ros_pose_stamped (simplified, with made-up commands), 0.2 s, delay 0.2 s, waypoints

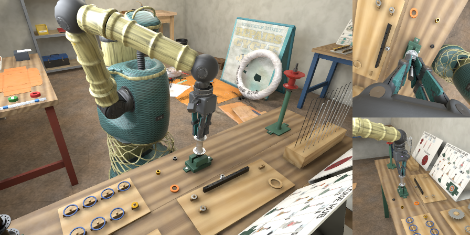R 657 -164 166, 2 0 -100, -100 6 -2, 11. Base. Camera 1081 -671 622, -63 57 -52, 67 74 0
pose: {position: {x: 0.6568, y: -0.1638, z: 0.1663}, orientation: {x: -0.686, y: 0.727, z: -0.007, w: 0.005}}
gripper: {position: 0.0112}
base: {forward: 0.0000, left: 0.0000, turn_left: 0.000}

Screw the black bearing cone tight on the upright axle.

pose: {position: {x: 0.6558, y: -0.1640, z: 0.1662}, orientation: {x: -0.683, y: 0.730, z: -0.007, w: 0.004}}
gripper: {position: 0.0214}
base: {forward: -0.0003, left: 0.0001, turn_left: 0.000}
